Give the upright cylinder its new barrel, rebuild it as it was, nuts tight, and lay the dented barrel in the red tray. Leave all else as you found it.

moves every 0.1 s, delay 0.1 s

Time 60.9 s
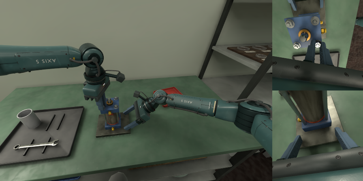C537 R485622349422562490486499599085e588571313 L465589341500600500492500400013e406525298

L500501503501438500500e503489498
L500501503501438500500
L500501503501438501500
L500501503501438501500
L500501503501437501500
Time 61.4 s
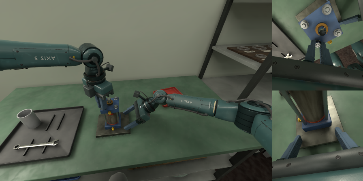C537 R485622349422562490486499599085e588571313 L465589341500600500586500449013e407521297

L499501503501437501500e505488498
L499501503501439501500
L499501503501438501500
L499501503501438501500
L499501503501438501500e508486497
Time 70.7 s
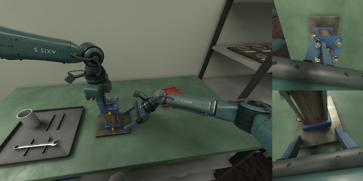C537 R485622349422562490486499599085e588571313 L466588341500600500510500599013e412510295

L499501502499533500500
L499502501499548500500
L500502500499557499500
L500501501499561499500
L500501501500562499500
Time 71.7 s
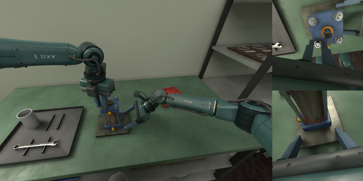C537 R485622349422562490486499599085e588571313 L465588341500600500592500461021e407519297

L500501501499561500500e497507501
L500501501500562500500
L500501501499563499500
L500501501499563499500
L500501502499562499500e499506501
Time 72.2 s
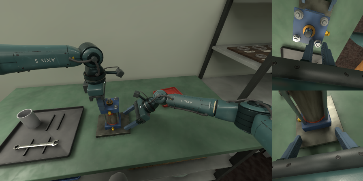C537 R485622349422562490486499599085e588571313 L465588341500600500504500400021e406525298

L500501501499561500500
L500501502499562500500
L500501501499562500500
L500501501499562499500e499505501
L500501501499562499500
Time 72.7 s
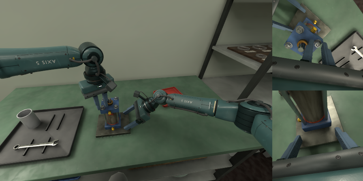C537 R485622349422562490486499599085e588571313 L465588341500600500412500452021e405528298

L500501502499562499500
L500501502499562500500
L500501501500558500500
L500501501500538500500
hold
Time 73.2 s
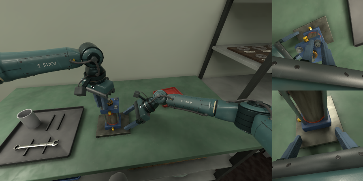C537 R485623349422562490486499599085e587571313 L465589341500600500416500554021e404532299

L500501502499502500500
hold
L500501501500500500500
hold
hold
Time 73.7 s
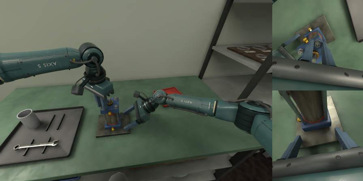C537 R485623349422562490486499599085e588571313 L465589341500600500419500558021e404532299

L500501501500496500489
L500501501500488500500e500496499
L500501502500468500500
L500501502500450500500
L500501502500441500500
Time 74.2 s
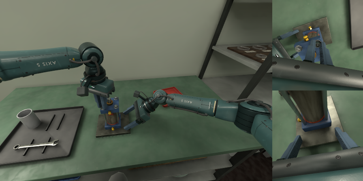C537 R485622349422562490486499599085e588571313 L465588341500600500405500530013e404531298

L500501502500438501500e501493499
L500501502501438501500
L500501502501438501500
L500501502501438500500e500492498
L500501502501437500500
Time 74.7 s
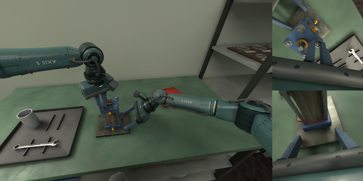C537 R485622349422562490486499599085e588571313 L465588341500600500431500428013e405528298

L500501502501438501500
L500501502500437501500
L500501502501438500500e502490498
L500501502501438500500
L500501502501437501500
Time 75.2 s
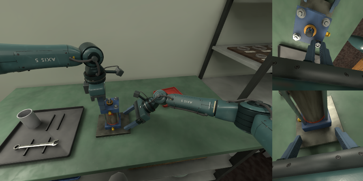C537 R485622349422562490486499599085e588571313 L465588341500600500535500406013e406524298

L500501502500438501500
L499501502501439501500e503490498
L499501502501438501500
L499501502501438501500
L499501502501438501500e505488498
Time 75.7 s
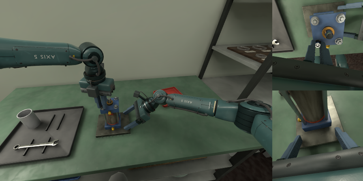C537 R485622349422562490486499599085e587571313 L465588341500600500600500491013e407519297

L499501502501438501500
L499501502500438501500
L499501501500438500500
L499501502501442501500e506488497
L499499501500463501500
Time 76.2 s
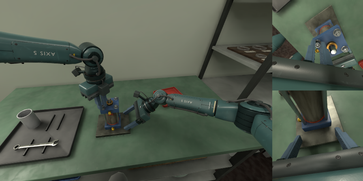C537 R485622349422562490486499599085e588571313 L465588341501600500552500586013e410514296

L499498502500485500500
hold
hold
L499492502
L498482501500501501500
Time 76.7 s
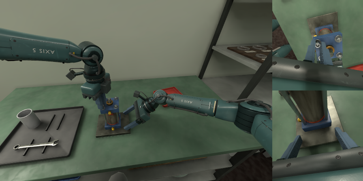C537 R485622349422562490486499599085e588571313 L465587341501600500531500595013e411512295

L493476500500506500500
L486477497499513500500
L472486494499525500500
L459497491499536500500
L449506488499544499500
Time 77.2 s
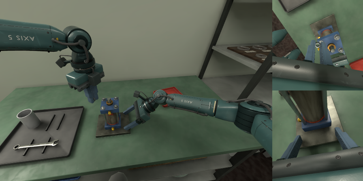C537 R485622349422562490486499599085e587571313 L457577339500600500555500584013e405509290

L447510487499548499500e459515473
L450515488499549500500
L454521489499550500500
L460531491499549500500
L465539492499549500500
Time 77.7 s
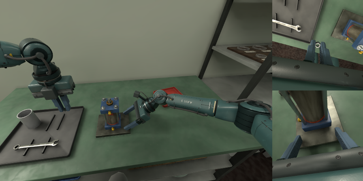C537 R485622349422562490486499599085e588571313 L431585332500600500599500513013e385518277

L473551494499549500500e485523489
L482559496500546499500
L491561498500539499500
L496556500500532500500
L499544501500522500500
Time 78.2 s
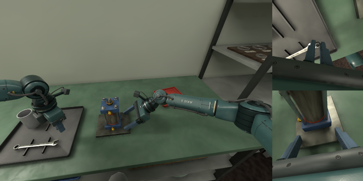C537 R485622349422562490486499599085e588571313 L421610329500600500582500443013e378531273

L500531501500513500500
L500521501500507500500
L501515501
L501509501
L500504501
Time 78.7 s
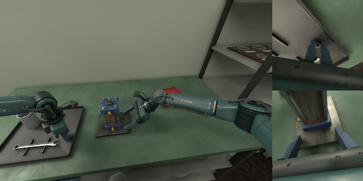C537 R485622349422562490486499599085e588571313 L421626329500600500566500425013e379538277

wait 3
L500501501
hold
hold
L500501501500500499515
hold
hold
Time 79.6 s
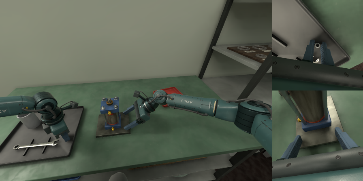C537 R485622349422562490486499599085e588571313 L421626329500600500566500425022e379539277

hold
L500496501
L499488501e499491497
L499474501500504500500
L500460501499510500500
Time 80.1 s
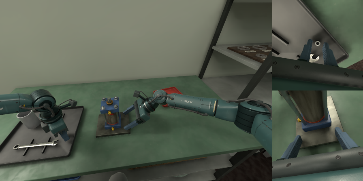C537 R485622349422562490486499599085e588571313 L420622329500600500566500425028e379537276

L501447502499518500500
L501441502499525500500
L507439504500533500500e501477494
L515442506500541500500e507477502
L525452508499546500500e513480511
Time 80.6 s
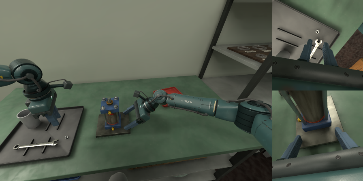C537 R485622349422562490486499599085e588571313 L423593330500600501528501404028e378528271

L532466509499548500500e517486518
L538478511499549500500e520491523
L542488512499549500500e525493527
L546496512499548499500e528497529
L548501513499548499500e530500530
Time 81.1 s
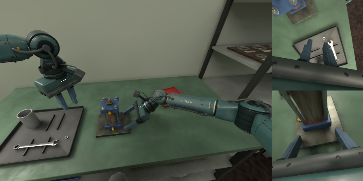C537 R485622349422562490486499599085e588571313 L441579334500600500444500417028e387520281

L550505513499549499500e533502530
L550506513500549500500
L550505512500548499500
L548505512500547499500
L541505511500541499500
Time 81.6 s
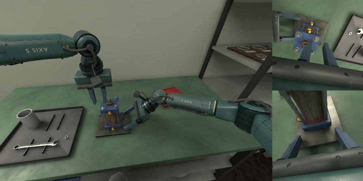C537 R485622349422562490486499599085e588571313 L467580340500600500401500490028e405522296

L530504509500530500500
L518502506500518500500
L507501503500508500500
L501501502
hold
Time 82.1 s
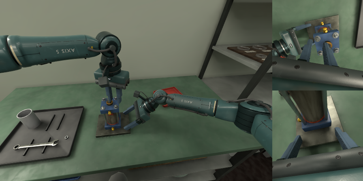C537 R485622349422562490486499599085e588571313 L479581343500600500404500529028e416524302

hold
L500509501500501500493
L500517501500503500500
L500520501
L500518501
L500512501
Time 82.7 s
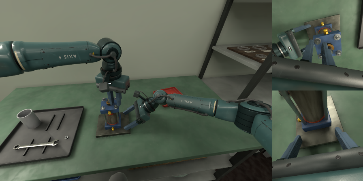C537 R485622349422562490486499599085e588571313 L479587343500600500405500531021e416527303

hold
hold
hold
L500500502500478500489e501494499
L500501502500456500500
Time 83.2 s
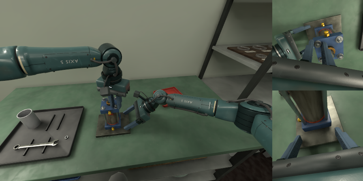C537 R485622349422562490486499599085e588571313 L479589343500600500405500531021e416528303

L500501501500444500500
L500501501500440500500
L500501501500438500500e502490498
L500501501501438501500
L500501501501437501500
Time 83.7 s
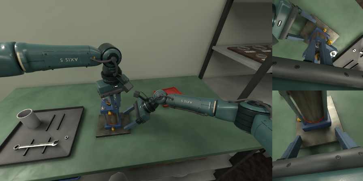C537 R485622349422562490486499599085e588571313 L479589343500600500420500440013e417525303

L500501501500438500500
L500501501500439500500e504490498
L500501501501438501500
L500501501501438501500
L500501502500438500500
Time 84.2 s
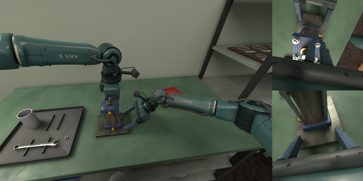C537 R485622349422562490486499599085e588571313 L479589343500600500520500402013e419519302

L500501502500438500500e506487497
L500501502501438501500
L500501502501438501500
L499501502501438501500
L499501502500437501500e509487496
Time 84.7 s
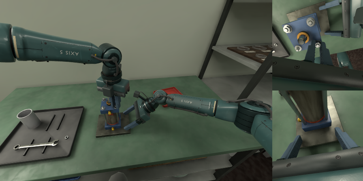C537 R485623349422562490486499599085e587571313 L479589343500600500597500475013e422514300

L499501502500438501500
L499501502501437501500
L499501502501438501500
L499501502500438501500e514484494
L498501502500442501500
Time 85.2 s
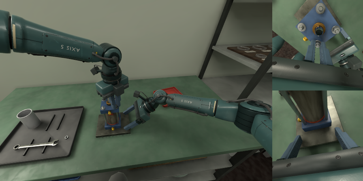C537 R485622349422562490486499599085e587571313 L479589343501600500564499577013e426507298

L498501502500463501500
L498501502500485501500
hold
hold
L500501501500500500500
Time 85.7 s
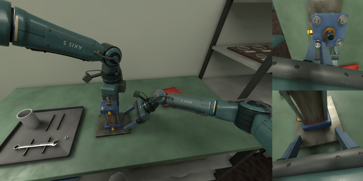C537 R485622349422562490486499599085e587571313 L479589343501600500513500599013e430502296

hold
hold
hold
L499501501500518500510e490511505
L498501501499536500508
L498501502499550500500
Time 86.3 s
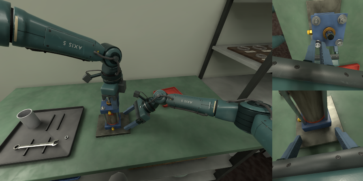C537 R485622349422562490486499599085e587571313 L479589343501600500522500598016e429504297

L500501502500557500500
L500501501500561500500
L500501501499561499500
L500501501499561499500
L500501502499562500500
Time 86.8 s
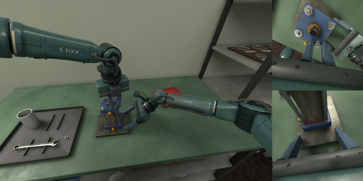C537 R485622349422562490486499599085e588571313 L479589343500600500594500533021e422512300

L500501501499562500500
L500501502499563499500e496510503
L500501501499562499500
L500501501500562499500
L500501501500562499500
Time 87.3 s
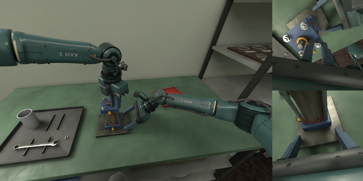C537 R485622349422562490486499599085e588571313 L479589343500600500571500429021e419518301

L500501502499562500500
L500501501499561500500
L500501501499562500500e498506501
L500501501499562499500
L500501502499563500500
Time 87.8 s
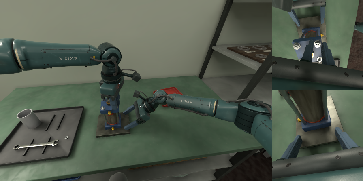C537 R485622349422562490486499599085e588571313 L479589343500600500478500402021e417523302

L500501502499561500500
L500501502499562499500
L500501501499562499500e498506501
L500501501500562499500
L500501501500563500500
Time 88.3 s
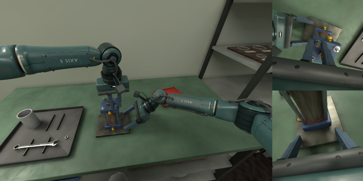C537 R485622349422562490486499599085e588571313 L479589343500600500403500477021e416528303

L500502501499558500500
L500501502499537500500
L500501501
hold
L500501501500500500500
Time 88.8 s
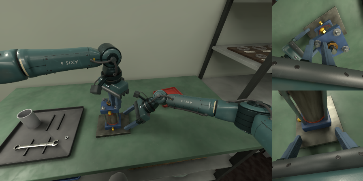C537 R485623349422562490486499599085e588571313 L479589343500600500421500562021e416531304

hold
L500501501500497500489
L500501501500483500500
L500501501500467500500e501494499
L500501501500452500500
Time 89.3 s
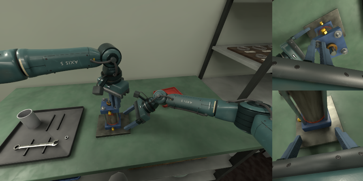C537 R485623349422562490486499599085e588571313 L479589343500600500416500554013e416531304

L500501501500443501500
L500501501500440501500
L500501501500439500500e501491498
L500501501501437500500
L500501501501438501500
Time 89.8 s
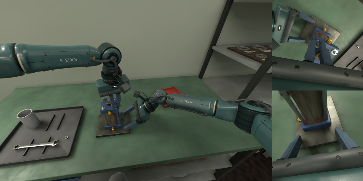C537 R485622349422562490486499599085e588571313 L479589343500600500414500449013e416527303

L500501501500438501500
L499501501500438500500
L499501501501438500500e503489498
L499501501500438501500
L499501501500438501500
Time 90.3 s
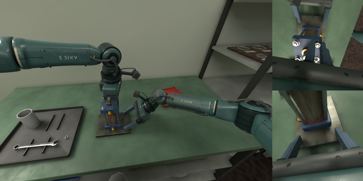C537 R485622349422562490486499599085e588571313 L479589343500600500509500400013e417522302

L499501502500438501500
L499501502501438501500e505488497
L499501501501437501500
L499501501501437501500
L499501501500438501500
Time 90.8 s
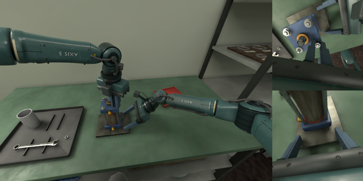C537 R485622349422562490486499599085e587571313 L479589343501600500593500464013e420517301

L499501501500438501500e508487497
L499501501500438501500
L499501501500438501500
L499501501500438501500e511485495
L499501501500438501500
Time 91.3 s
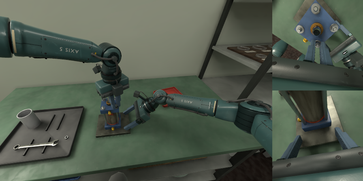C537 R485622349422562490486499599085e587571313 L479589343501600500573499569013e423511299

L499501501500441501500
L498501501500462501500
hold
L498501501500498501500
hold
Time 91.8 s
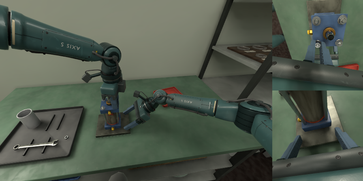C537 R485622349422562490486499599085e587571313 L479589343501600500514500599013e427505297

hold
L500501501500500500500
hold
hold
hold
L499501501499518501510
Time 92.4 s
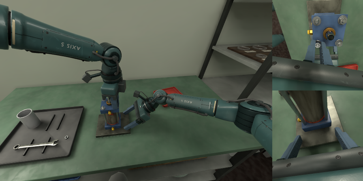C537 R485622349422562490486499599085e588571313 L479589343501600500513499599013e427505297

L499501501499536500508
L499501501499550500500
L499501501499556500500
L499501501499561500500
L500501502499562499500
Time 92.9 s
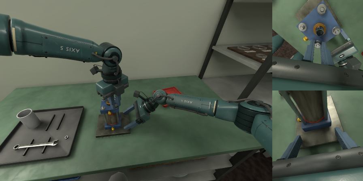C537 R485622349422562490486499599085e588571313 L479589343500600500578500563021e424509299

L500501502499562499500
L500501502499563499500e495510503
L500501501499562499500
L500501501499562499500
L500501501499562499500
